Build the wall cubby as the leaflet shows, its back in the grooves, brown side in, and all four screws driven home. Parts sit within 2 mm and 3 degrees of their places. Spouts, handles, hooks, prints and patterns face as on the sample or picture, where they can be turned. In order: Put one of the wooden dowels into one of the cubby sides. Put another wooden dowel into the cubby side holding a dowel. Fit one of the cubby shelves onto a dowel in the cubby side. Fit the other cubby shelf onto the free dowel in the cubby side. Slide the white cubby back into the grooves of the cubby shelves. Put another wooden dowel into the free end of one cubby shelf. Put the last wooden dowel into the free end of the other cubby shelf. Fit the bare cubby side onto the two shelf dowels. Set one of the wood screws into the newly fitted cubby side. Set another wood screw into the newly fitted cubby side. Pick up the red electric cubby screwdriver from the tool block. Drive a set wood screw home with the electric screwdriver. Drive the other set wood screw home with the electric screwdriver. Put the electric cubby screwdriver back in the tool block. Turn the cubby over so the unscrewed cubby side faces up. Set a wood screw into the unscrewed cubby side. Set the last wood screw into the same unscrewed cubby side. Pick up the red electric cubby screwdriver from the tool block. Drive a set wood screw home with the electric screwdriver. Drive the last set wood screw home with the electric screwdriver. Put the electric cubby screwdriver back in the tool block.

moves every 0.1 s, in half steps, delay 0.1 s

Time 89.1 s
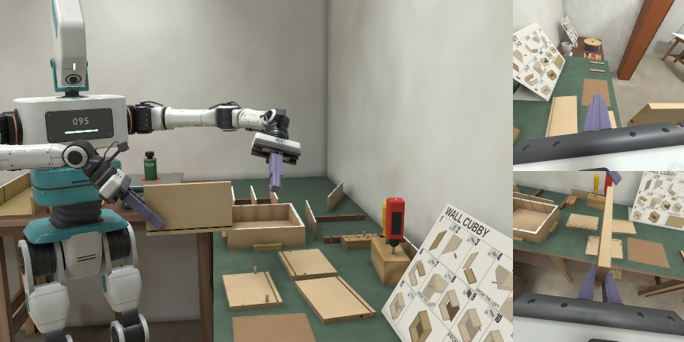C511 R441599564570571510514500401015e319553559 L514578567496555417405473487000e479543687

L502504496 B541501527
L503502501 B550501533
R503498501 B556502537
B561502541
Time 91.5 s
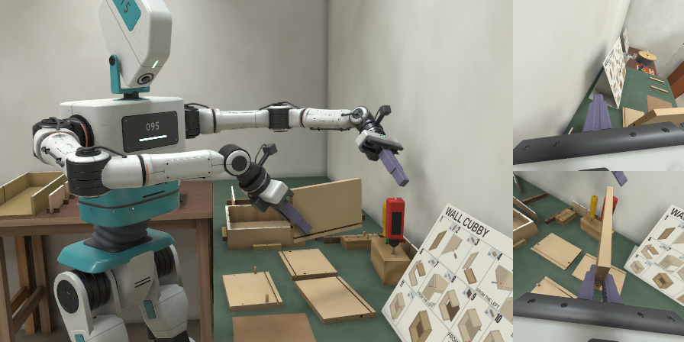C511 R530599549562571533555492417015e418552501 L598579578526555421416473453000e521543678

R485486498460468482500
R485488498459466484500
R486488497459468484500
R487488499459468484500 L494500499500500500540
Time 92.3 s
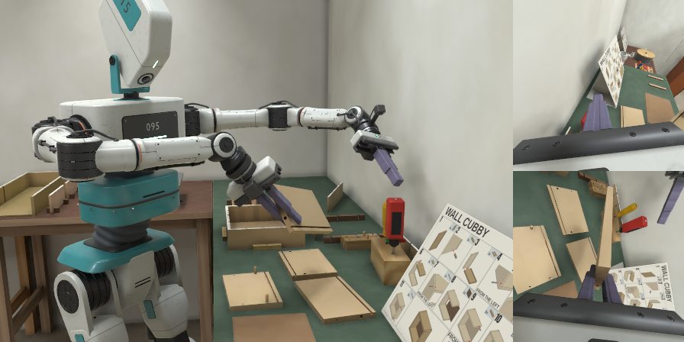C511 R524595548565573518575439476015e415544498 L592578577526556421414476455004e520542682

R489488498459466488500 L397516483504516488500
R489490498459464488500 L391530481504516488500
R487490499460464490500e492472498 L391544481505516490500
R486488497460466490500 L391554481505518492500
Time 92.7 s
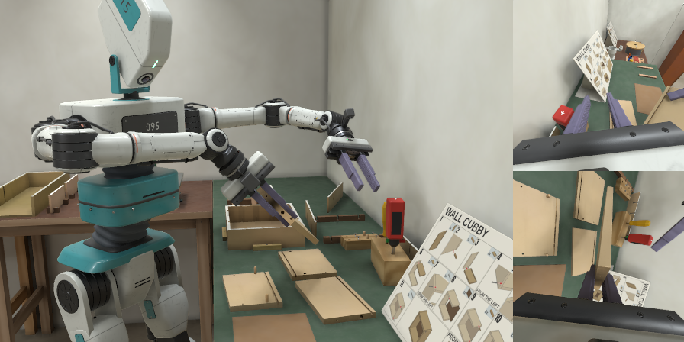C511 R522593547568572513571431512015e413539497 L574581574523556421409485462040e517541692

R488488496459466491500 L394560482504518495500
R488490496460464492500 L398566484505516497500e499506503
R486492497461462494500 L399568486505514497500e502508496
R486492497461462494500 L400570485505514497500e505512490
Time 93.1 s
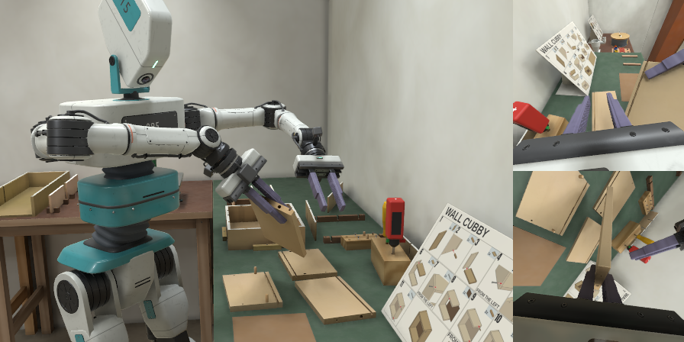C511 R519591546570571508555439557015e411533497 L548595569516558420404492475040e516543694

R486494497461462494500 L402572487505512497500
R485494495461462494500 L402572487505512497500
R483494496462460496500 L403570486505510497500
R483496496463460497500 L406568486507510496500
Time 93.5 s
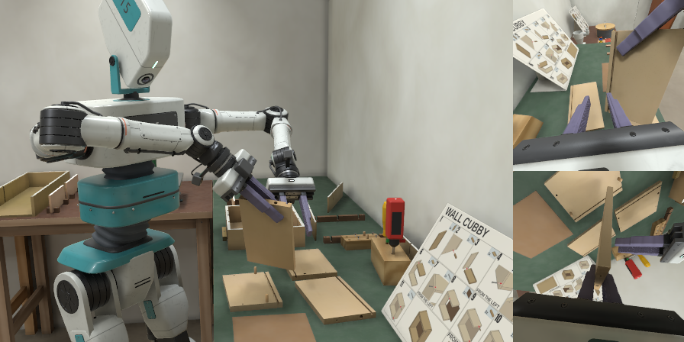C511 R515590546572569507531460586015e408529496 L526610566510561421401496484040e517548691

R483498496466460498500 L416560487507508496500
R483500496468462499500e487476501 L429550488505506497500
R485500495471466499500 L449534490503504498500
R486502497477472501500 L468522494502504499500
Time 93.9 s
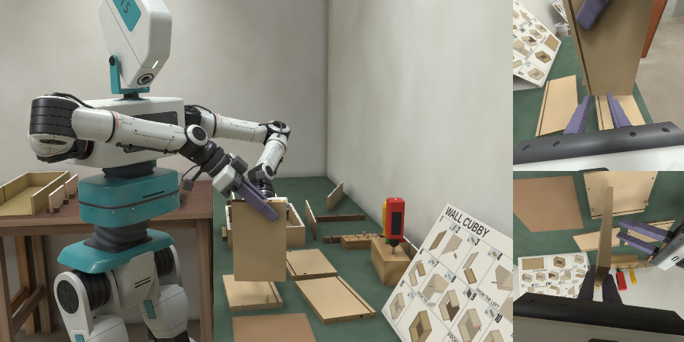C511 R512590545571570509502485599015e405524496 L507624563508564424401499489040e518560685

R490502499484480501500 L485512498502502499500
R494500499490486499500
R497498499
R497500499498498501500
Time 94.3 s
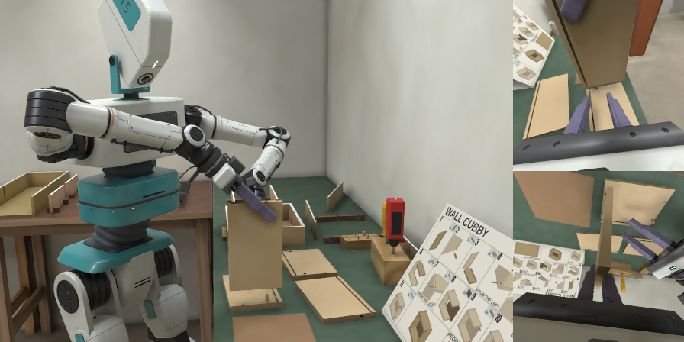C511 R510590544569571512485499599015e403522496 L503627562507565424400500491040e517563683

hold
R500498500
hold
R501500497
R500504496
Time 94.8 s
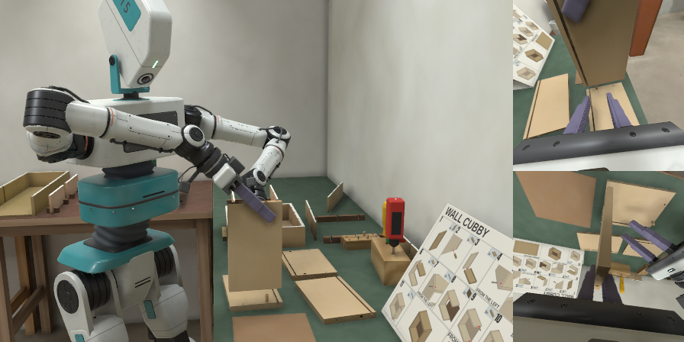C511 R510590544569571512484499599015e403522496 L503627562507565424400500491040e518563683

R498510494
R500510496
R501510497
R499510498
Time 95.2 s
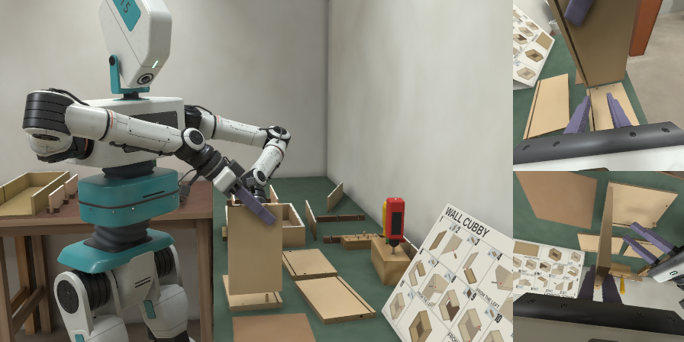C511 R510592543569571512484500599015e403523495 L503627562507565424400500491040e518563683

R498506501
R498502501
R498500501498500501500
R500500500
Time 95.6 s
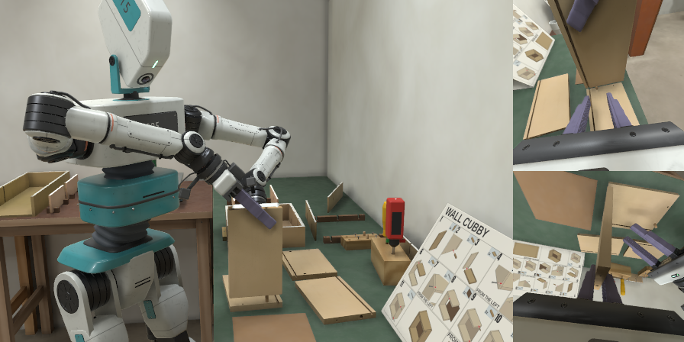C511 R510594543569571512484499599015e403524495 L503627562507565424400500491040e518563683

hold
hold
R498504501
R498508501
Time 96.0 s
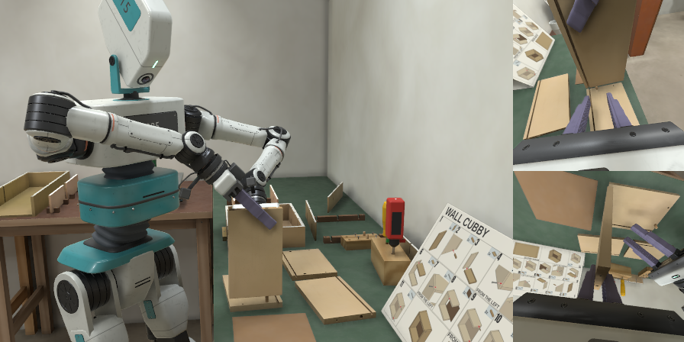C511 R510594543569572511484500599015e403524495 L503627562507565424400500491040e518563683

R498516501
R497524499
R497532499
R497542499
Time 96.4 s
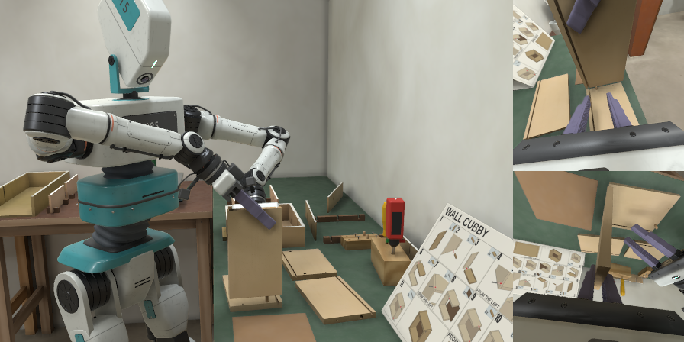C511 R509594543569571511484501599015e403524495 L502627562507565424400500491040e518563683

R497550499
R497556499
R498560497
R498562497
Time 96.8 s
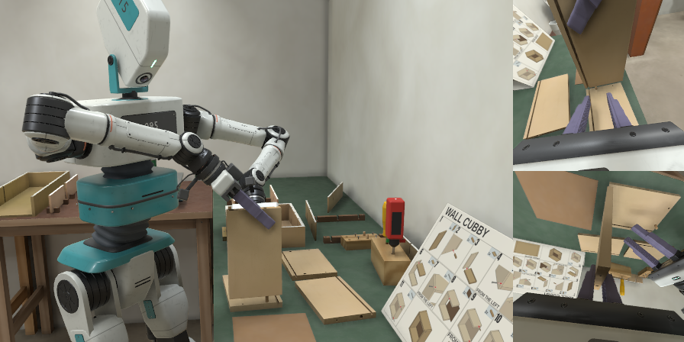C511 R509594543570571510484502599015e403525495 L502626562507565424400500491040e517563683

hold
hold
R501552497
R501540497e507512500
R503526498e506502501
